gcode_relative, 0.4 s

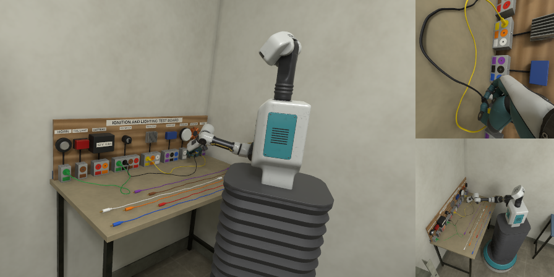R 451 -558 65, -8 -61 -79, 95 18 -24, 2, tips 18 35 106, 18 58 108, 7 45 63, -10 43 56, -22 42 51. Base. Camera 36 996 555, 21 -95 -22, -96 -24 12

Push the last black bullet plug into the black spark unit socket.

G91 G1 X32.0 Y13.6 Z1.3 A0.1 B5.0 C15.5 S0.0
M100 (index) 0.4 -1.2 -0.8
